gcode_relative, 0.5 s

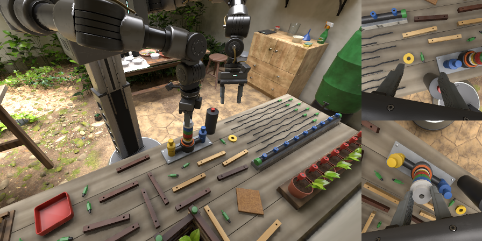R 530 36 179, 0 0 -100, -48 88 0, 31. L 594 234 211, 32 -28 -91, -66 -75 0, 62. Camera 864 -336 627, -53 52 -67, 70 71 0

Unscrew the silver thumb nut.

T1 G91 G1 X-0.1 Y1.0 Z0.8 A0.1 B0.0 C19.5 S0.0
